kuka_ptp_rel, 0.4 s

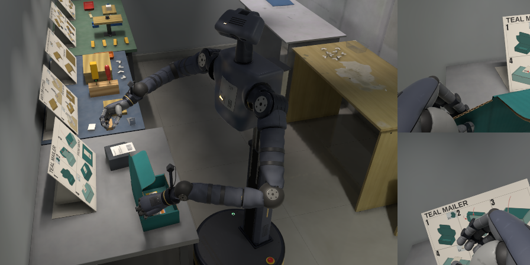R joints 15 60 -24 119 27 -41 106, 576 -253 321, 49 69 -53, 82 -57 2, 23, tips 15 28 124, 21 66 125, 4 66 125, -12 67 122, -28 69 110. L joints 28 43 -41 98 51 -38 41, 581 149 181, 9 -56 -83, -99 5 -14, 0, tips 15 -38 123, 21 -50 125, 4 -52 125, -13 -52 122, -28 -49 109. Torso joints 832. Base. Camera 889 1215 1327, -37 -72 -59, -89 47 -1

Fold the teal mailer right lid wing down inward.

R: PTP_REL {A1 12.77, A2 5.31, A3 -11.45, A4 -5.09, A5 26.01, A6 -0.90, A7 -22.26}
R: GRIP(23.6)
L: PTP_REL {A1 0.04, A2 -0.05, A3 -0.02, A4 -0.07, A5 0.00, A6 -0.02, A7 -0.02}
